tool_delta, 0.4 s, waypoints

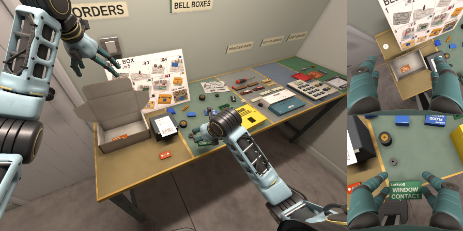R 139 498 356, -5 90 42, 99 0 11, 68, tips 19 -42 131, 19 42 131, -19 43 131, -19 -42 131. L -272 240 463, 0 93 38, 100 0 0, 112, tips 19 66 131, 19 -66 131, -19 -66 131, -19 66 131. Base. Head -10 46. Camera 1452, 0 72 70, 100 0 0

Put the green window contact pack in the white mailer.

R500500500500500500501t500500500i500500500m500487500r500511500 L500500500t500500500i500500500m500500500r500500500 B498517485
